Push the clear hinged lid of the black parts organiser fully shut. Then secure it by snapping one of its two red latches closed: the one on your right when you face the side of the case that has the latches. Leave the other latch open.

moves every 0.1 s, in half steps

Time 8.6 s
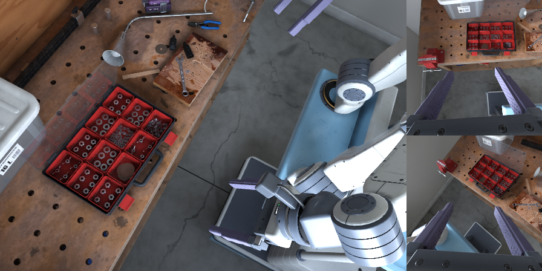C567 R565627375449578463485534593080e662604376 L532640278451584522542501591080e619604309

hold
L488510508497506503500
L467526520489514506500
L438548542477528514500
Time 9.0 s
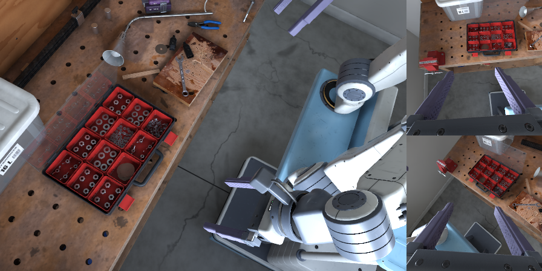C567 R565627375449578463485534593080e662604376 L529642280450584522546505588080e619604308

L415564567467540522500
L402566590458550531500
L399556608451556537500
L400550616450558538500
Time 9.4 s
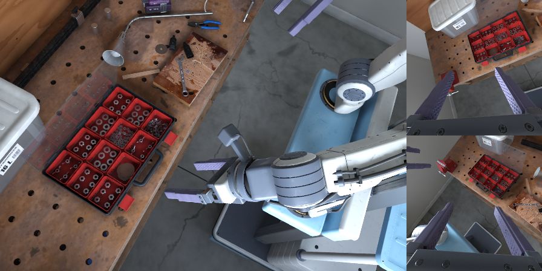C567 R565627375449578463485534593080e662604376 L513653295441579517566534567080e621604303

L398554617450556534500
L395562613453552529500
L392566612456550527500
L393568614462548525500
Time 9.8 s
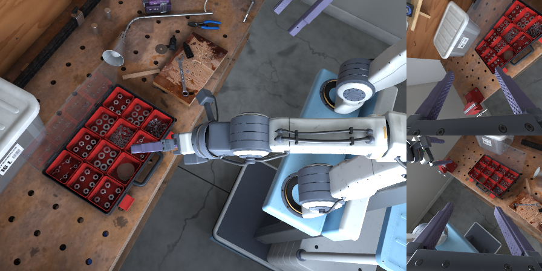C567 R565627375449578463485534593080e662604376 L495664314433573515573560532080e612603298

L391568615466546524500
L391570615469544521500
L390572613471542520500
L390574611473540520500
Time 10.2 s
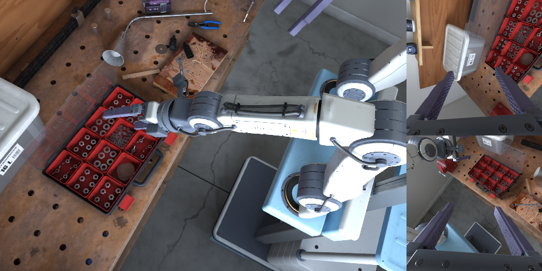C567 R565627375449578463485534593080e662604376 L477676334429568519569572501080e591604302

L386576608475540521500
L386578601477536520500
L389578590479532520500
L402570573483526518500
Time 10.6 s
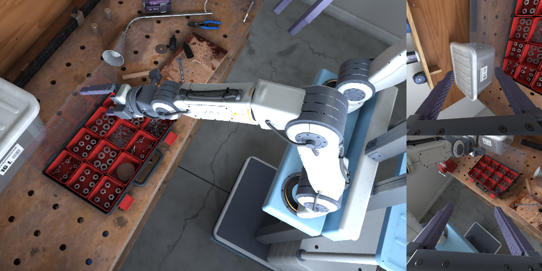C567 R565627375449578463485534593080e662604376 L458689351427563526559578477080e568613311

L419558553488518515500
L445540531493510511500
hold
L489508506
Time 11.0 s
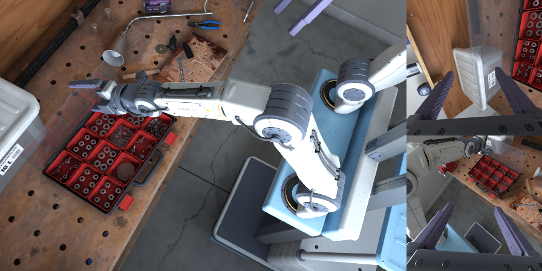C567 R565627375449578463485534593080e662604376 L449696356425560528552580470080e557621316

hold
hold
L496502501500500500495
L485512507
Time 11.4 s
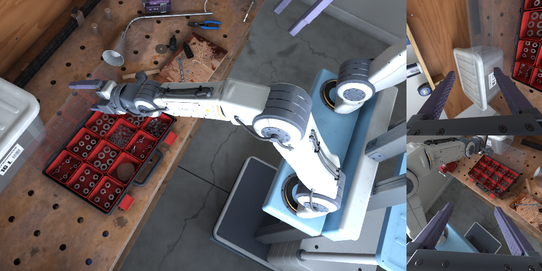C567 R565627375449578463485534593080e662604376 L449696356425560528552580470075e557621317

L470526517500500500485
L458540525
L458544525500502500486
L480538511
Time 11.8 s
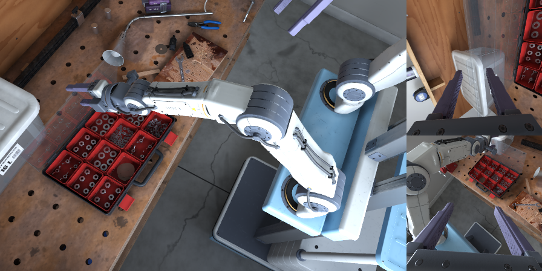C567 R565627375449578463485534593080e662604376 L442702360425560528552580470046e551627319

L511528494500500500488
L542518475
L562520464500498500492
L578530455497498499500
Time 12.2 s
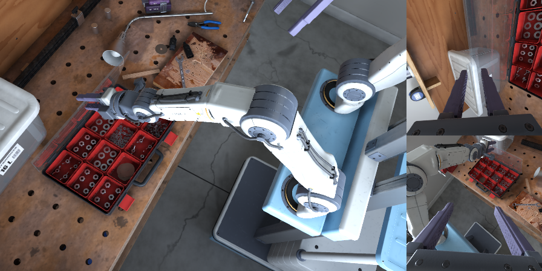C567 R565627375449578463485534593080e662604376 L449706356425560528552580470026e552626318

L588542449497498499496
L596556447
L594568447497498499500
L585578452
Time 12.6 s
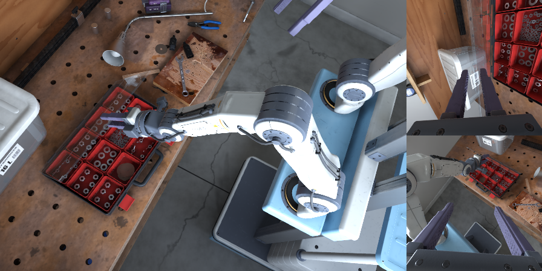C567 R565627375449578463485534593080e662604376 L465716347425561526553579469023e557621315

L578584455497498499500
L571592459
L568602463497498497500
L561610467
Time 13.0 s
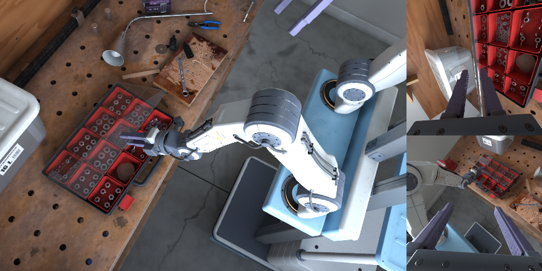C567 R565627375449578463485534593080e662604376 L476730341425561525554578469023e553624315

L555616469
L548614473499500498500
L544610475499500498500
L537594479
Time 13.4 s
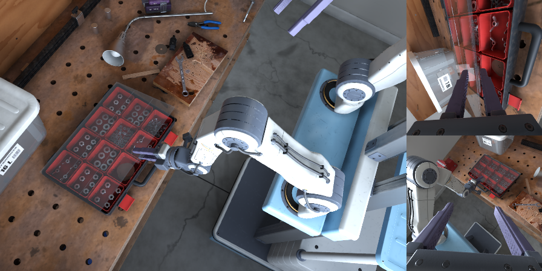C567 R565627375449578463485534593080e662604376 L485752335426563524555577468023e542637317

L532578483499500498500
L521560489
L516546492
L509532495
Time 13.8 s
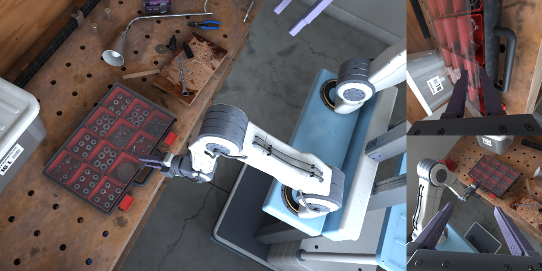C567 R565627375449578463485534593080e662604376 L489762333426563524555577468023e535648318

L507522496
L503516497
L502514499
L500512500
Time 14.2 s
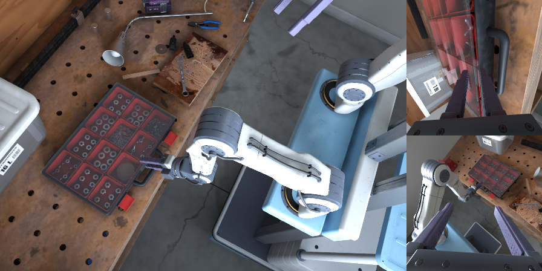C567 R565627375449578463485534593080e662604376 L490765332426563524555577468023e533651318

L500512500
L500512500
L500512500
L500512500
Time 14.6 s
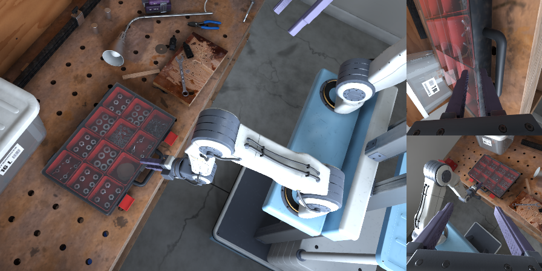C567 R565627375449578463485534593080e662604376 L490767332426563524555577468022e532654318

L500512500
hold
L503502501
L516486497
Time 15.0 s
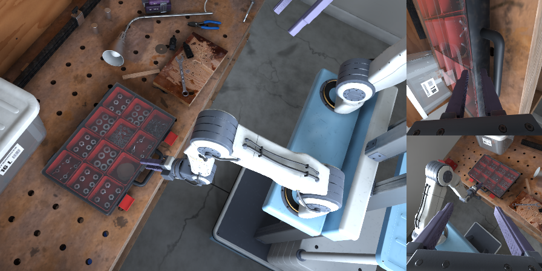C567 R565627375449578463485534593080e662604376 L490769332426563524555577468022e532655319

L529472499499500498524
L541464522501502497500
L546468554503506497540
L550478587505508496524
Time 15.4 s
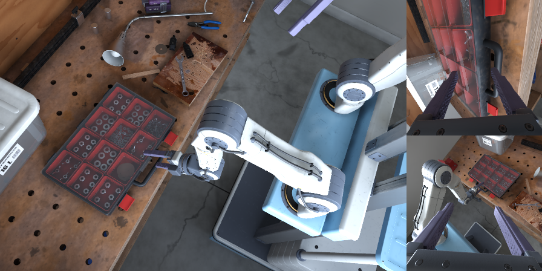C567 R565627375449578463485534593080e662604376 L497763337428564526556576468070e535650322

L552486603507510496515
L558496605506510494500
L565506594506510494500
L566518571506508494500
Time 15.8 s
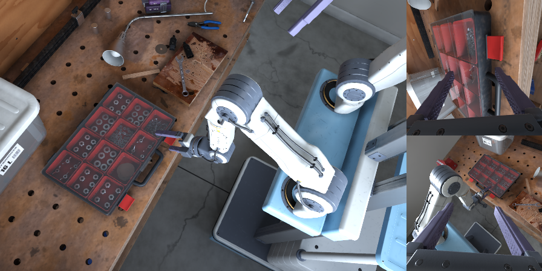C567 R565627375449578463485534593080e662604376 L507763354431565532556576467080e543648337

L556526547505508496500
L535522524
hold
L505504503
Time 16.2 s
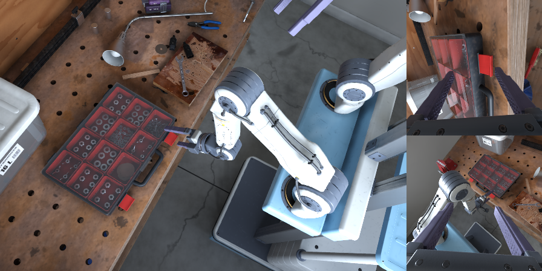C567 R565627375449578463485534593080e662604376 L513766359433565535557576467080e546652344

hold
hold
L496512506
L492522509502500499500
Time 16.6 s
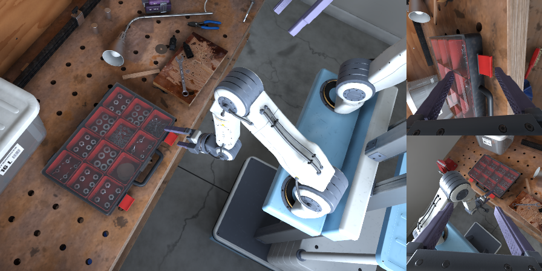C567 R565627375449578463485534593080e662604376 L513767359433565535556576467080e545652344

L489526512
L485520511
L482510510
L482500510
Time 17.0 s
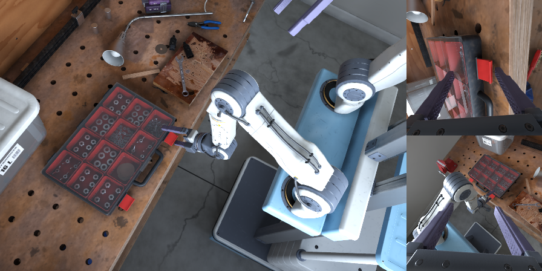C567 R565627375449578463485534593080e662604376 L510770361433565536557576468080e544656345

L489486506
L497472503
L495462504
L487458506
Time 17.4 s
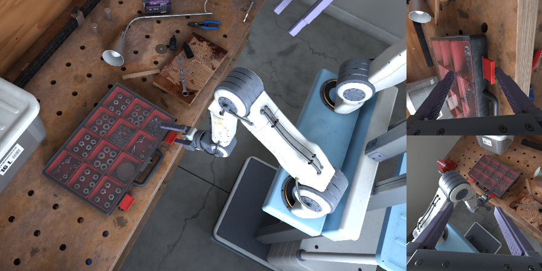C567 R565627375449578463485534593080e662604376 L509766362434566536557575467080e545652344

L482462510
L479468511
L479476511
L479484511
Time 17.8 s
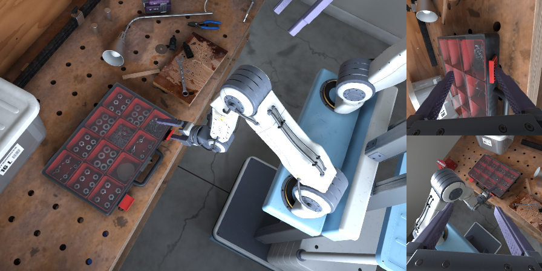C567 R565627375449578463485534593080e662604376 L506761363433565536557576467080e548646341

L480492511
L484496510
L489498506
hold
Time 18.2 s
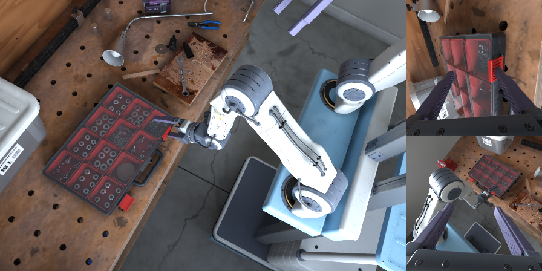C567 R565627375449578463485534593080e662604376 L503760365434566536557576467080e548645341

L498500501
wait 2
L515492493498498501500
L530480483
L552460472493494498500
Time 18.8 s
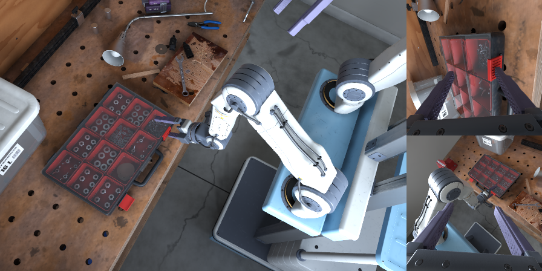C567 R565627375449578463485534593080e662604376 L504759365433566535557575467080e549643341

L564440464490492495500
L566424463485490492500
L562418464482490489500
L546426474484492489500
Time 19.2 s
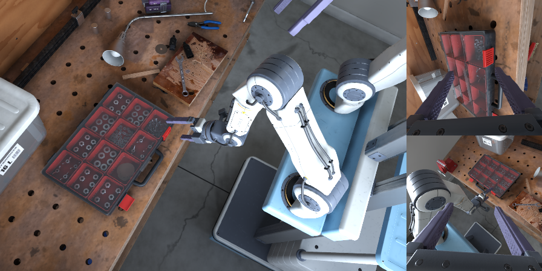C567 R565627375449578463485534593080e662604376 L516747358434570527561571465080e561629338

L532440483488494489500
L518464492
hold
L502496499
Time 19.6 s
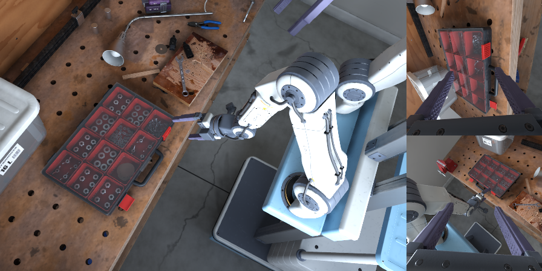C567 R565627375449578463485534593080e662604376 L520739356437575521565566463080e570620333

hold
hold
hold
hold
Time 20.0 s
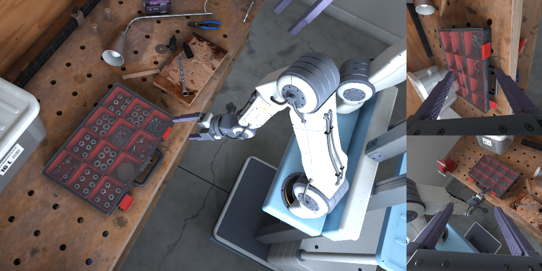C567 R565627375449578463485534593080e662604376 L520739356437575521565566463080e570619333

hold
hold
hold
hold
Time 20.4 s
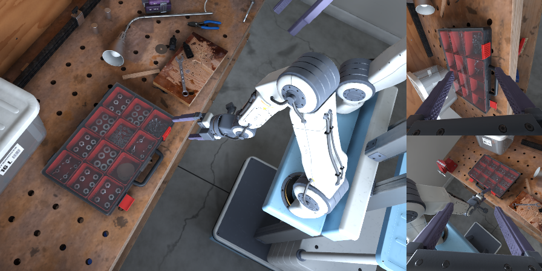C567 R565627375449578463485534593080e662604376 L520739356437575521565566463080e570619333

done
